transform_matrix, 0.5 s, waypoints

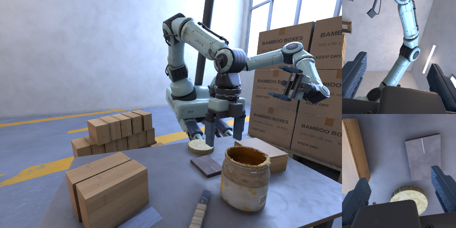R 465 -203 88, 0 0 -100, 12 -99 0, 94. L 360 93 244, -3 -96 28, 2 27 96, 94. Camera 867 -486 292, -93 27 -26, 28 96 -1
right matrix: 0.993 0.117 0.003 0.465 0.117 -0.993 0.000 -0.203 0.003 0.000 -1.000 0.088; gripper: 0.094
left matrix: 0.999 0.016 -0.029 0.360 -0.032 0.275 -0.961 0.093 -0.008 0.961 0.275 0.244; gripper: 0.094

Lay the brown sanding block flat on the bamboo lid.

right matrix: 0.985 0.173 0.002 0.451 0.173 -0.985 -0.001 -0.260 0.001 0.001 -1.000 0.084
left matrix: 0.999 0.016 -0.029 0.360 -0.032 0.275 -0.961 0.092 -0.008 0.961 0.275 0.245
